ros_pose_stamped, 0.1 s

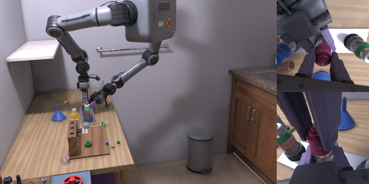R 395 168 63, 26 89 -38, 96 -28 0, 41. L 394 165 115, 0 -1 -100, -59 81 -1, 34. Base. Camera -843 1400 717, 53 -79 -31, -84 -55 -3
right_pose: {position: {x: 0.3953, y: 0.1682, z: 0.0626}, orientation: {x: -0.664, y: -0.497, z: -0.447, w: 0.335}}
right_gripper: {position: 0.0412}
left_pose: {position: {x: 0.3935, y: 0.1650, z: 0.1154}, orientation: {x: 0.312, y: -0.950, z: 0.003, w: 0.002}}
left_gripper: {position: 0.0342}
base: {forward: 0.0000, left: 0.0000, turn_left: 0.000}

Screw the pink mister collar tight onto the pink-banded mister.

right_pose: {position: {x: 0.3957, y: 0.1680, z: 0.0627}, orientation: {x: -0.659, y: -0.503, z: -0.444, w: 0.340}}
right_gripper: {position: 0.0574}
left_pose: {position: {x: 0.3928, y: 0.1656, z: 0.1154}, orientation: {x: 0.301, y: -0.954, z: 0.002, w: 0.002}}
left_gripper: {position: 0.0472}
base: {forward: 0.0000, left: -0.0001, turn_left: 0.000}
